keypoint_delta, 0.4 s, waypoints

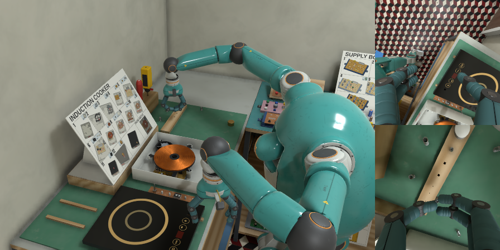R -58 895 1472, 4 100 2, 98 -4 20, 0, tips 0 -9 129, 12 9 131, -12 5 129. L 74 778 708, 1 100 0, -99 1 -12, 78, tips 0 48 146, 12 -47 147, -12 -47 147. Base. Camera 976, 0 55 83, 100 -1 0

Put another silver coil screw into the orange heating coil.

R511496362502501504502501484t500502499i500496498m500500500 L500500500496500500505500501t500500500i500500500m500499500
